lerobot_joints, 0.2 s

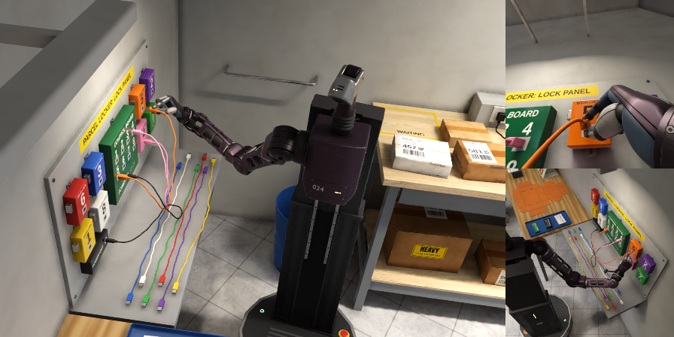R joints -33 26 122 67 139 -58 -64, -84 -680 1175, 80 -59 3, -27 -31 91, 1, tips 2 26 104, 14 42 105, 5 37 56, -8 36 50, -18 34 45. Torso joints 742. Base. Camera 1429 54 2152, -79 -18 -59, -28 96 8
{"j1.pos": -33.3, "j2.pos": 26.4, "j3.pos": 121.5, "j4.pos": 66.7, "j5.pos": 138.9, "j6.pos": -57.9, "j7.pos": -64.2, "grip.pos": 1, "thumb_x.pos": 1.6, "thumb_y.pos": 26.4, "thumb_z.pos": 104.3, "index_x.pos": 14.1, "index_y.pos": 42.3, "index_z.pos": 105.2, "middle_x.pos": 5.3, "middle_y.pos": 37.1, "middle_z.pos": 55.8, "ring_x.pos": -8.3, "ring_y.pos": 35.6, "ring_z.pos": 49.7, "little_x.pos": -17.8, "little_y.pos": 33.8, "little_z.pos": 45.3, "t1.pos": 742.4, "forward.pos": 0.0, "left.pos": 0.0, "turn_left.pos": 0.0}

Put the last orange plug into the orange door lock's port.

{"j1.pos": -33.8, "j2.pos": 25.4, "j3.pos": 119.8, "j4.pos": 68.3, "j5.pos": 139.5, "j6.pos": -53.8, "j7.pos": -56.5, "grip.pos": 0, "thumb_x.pos": 9.9, "thumb_y.pos": 38.8, "thumb_z.pos": 102.1, "index_x.pos": 14.7, "index_y.pos": 37.5, "index_z.pos": 102.8, "middle_x.pos": 5.4, "middle_y.pos": 37.1, "middle_z.pos": 55.9, "ring_x.pos": -8.3, "ring_y.pos": 35.6, "ring_z.pos": 49.6, "little_x.pos": -17.5, "little_y.pos": 33.8, "little_z.pos": 45.4, "t1.pos": 742.4, "forward.pos": 0.1, "left.pos": -0.1, "turn_left.pos": 0.0}
